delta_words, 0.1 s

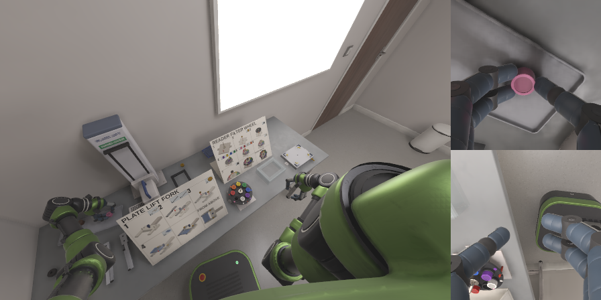R 349 751 341, -15 99 2, 48 9 -87, 32, tips 0 -25 146, 12 24 146, -12 24 146. L -636 852 262, 0 100 0, 70 0 72, 17, tips 0 17 145, 12 -17 147, -12 -17 146. Base. Camera 1678, 0 77 64, 100 0 0

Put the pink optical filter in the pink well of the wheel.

R tipaway 0t500499499i500500500m500500500 L up 6 away 1 ccw 1 close 15t500493497i500507498m500504499 B500500500
